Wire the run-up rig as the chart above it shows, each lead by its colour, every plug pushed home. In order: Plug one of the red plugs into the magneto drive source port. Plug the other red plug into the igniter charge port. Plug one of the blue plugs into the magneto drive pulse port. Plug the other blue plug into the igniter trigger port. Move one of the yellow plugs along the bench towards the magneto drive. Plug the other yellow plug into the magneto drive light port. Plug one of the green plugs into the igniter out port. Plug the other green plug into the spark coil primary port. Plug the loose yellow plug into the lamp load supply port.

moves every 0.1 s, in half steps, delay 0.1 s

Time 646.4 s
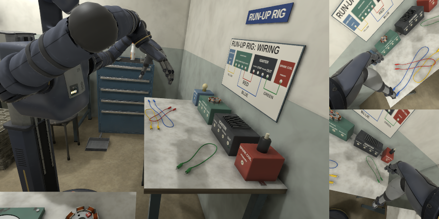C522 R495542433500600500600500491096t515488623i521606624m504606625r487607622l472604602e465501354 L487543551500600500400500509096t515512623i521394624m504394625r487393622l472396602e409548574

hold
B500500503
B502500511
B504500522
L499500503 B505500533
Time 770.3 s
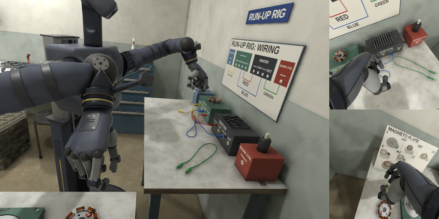C522 R482567321525597497488500401011t517528606i517566607m506543574r490540566l479539559e403540313 L544559465483592465405476482011t517471607i517434608m506456574r490459566l479460559e508518556

L515482544533502485500
L513480538529500487500
L509482533523498489500e501494497
L507484529520498490500
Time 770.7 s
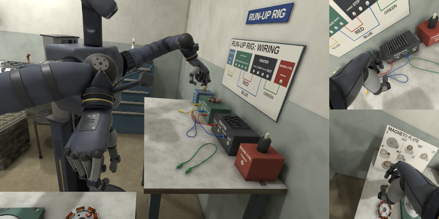C522 R482567321525597497488500401011t517528606i517566607m506543574r490540566l479539559e403540313 L547555476495599488403492479011t517471607i517434608m506456574r490459566l479460559e508515555

L505486524516500492500
L502488516513500495500
L502492510507498497500
L501496504
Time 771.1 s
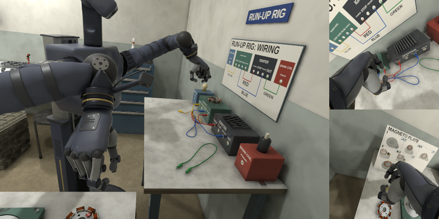C522 R482567321525597497488500401011t517528606i517566607m506543574r490540566l479539559e402539313 L549552481500600499403499478011t517471607i517434608m506456574r490459566l479460559e507514555

L501500502502500499500
L500500500
hold
hold
hold
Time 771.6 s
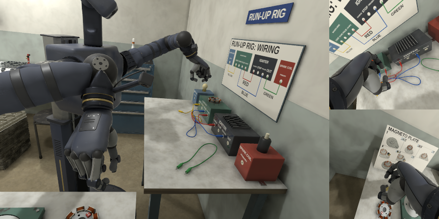C522 R482567321525597497488500401011t517528606i517566607m506543574r490540566l479539559e402539313 L549552481500600500403500477011t517471607i517434608m506456574r490459566l479460559e508513554

L498516477496508501500
L496534450492516501500
L495546433490520502500
L494552425488522502500
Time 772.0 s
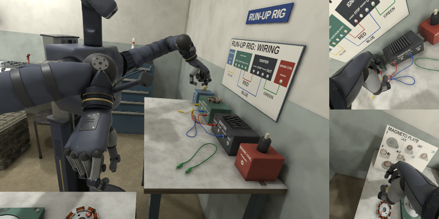C522 R482567321525597497488500401011t517528606i517566607m506543574r490540566l479539559e402539313 L548558472499600496401498487011t517471607i517434608m506456574r490459566l479460559e511515551

L492556419489526504500
L492556419488526502500
L494556419488526502500
L494556419487526505500e531520458
